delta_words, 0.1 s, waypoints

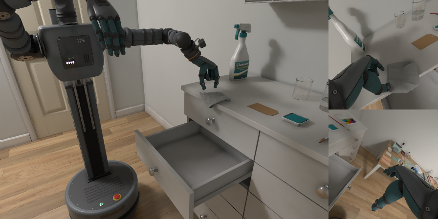R -149 100 621, 0 100 0, 49 0 -87, 96, tips 15 -12 123, 21 106 124, 4 106 125, -13 107 122, -28 104 102. L 186 309 850, 7 97 -25, -90 -5 -43, 27, tips 15 -18 124, 15 -76 126, 6 -43 74, -9 -40 66, -21 -39 60. Camera 1196, -2 44 90, 100 3 0

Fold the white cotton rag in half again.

R right 0 tipaway 0 L right 0 close 1t500500500i500500500m500500499r500500499l500500500
